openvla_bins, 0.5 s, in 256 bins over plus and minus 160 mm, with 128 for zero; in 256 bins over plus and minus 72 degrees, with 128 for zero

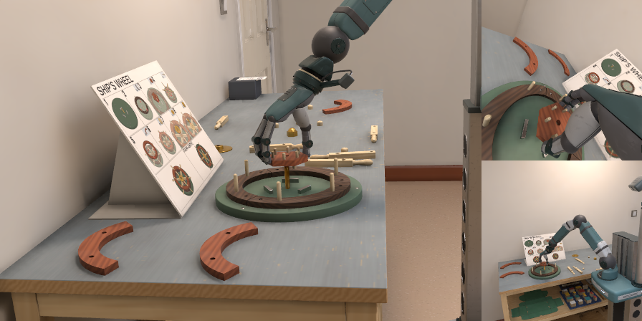R 92 -13 1317, 7 97 25, -95 14 -28, 71, tips 15 4 125, 23 90 125, 6 90 125. Base. Camera 417, -7 -97 -25

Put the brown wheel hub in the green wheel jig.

128 137 130 128 128 128 148 128 128 128 128 128 128 128 128 128 128 128 128
